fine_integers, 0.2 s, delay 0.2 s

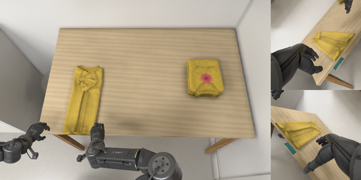R 447 -125 910, 13 3 -99, 96 26 13, 81, tips 13 -10 103, 18 89 104, 4 90 105, -10 90 102, -23 88 86. L 447 131 912, 14 -4 -99, -96 25 -14, 26, tips 13 -20 105, 18 -59 106, 3 -58 106, -11 -59 102, -23 -61 91. Base. Camera 239 -361 1952, 40 6 -91, 6 -100 -4
44733,-12499,90976,18572,24236,1583,8060,1317,-1010,10342,1793,8932,10416,386,8999,10515,-1023,9024,10179,-2342,8757,8591,44715,13089,91174,-18587,24177,-1732,2616,1276,-1989,10482,1788,-5886,10558,287,-5843,10574,-1067,-5910,10225,-2327,-6089,9134,0,0,0

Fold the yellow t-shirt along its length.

45087,-11487,89951,18662,23873,2436,6182,1275,373,10438,1788,7531,10528,287,7582,10514,-1019,7473,10186,-2343,7826,9010,45023,12252,90131,-18669,23785,-2549,2601,1213,-2001,10490,1785,-5875,10555,290,-5849,10571,-1088,-5933,10240,-2323,-6094,9131,-6,-3,0
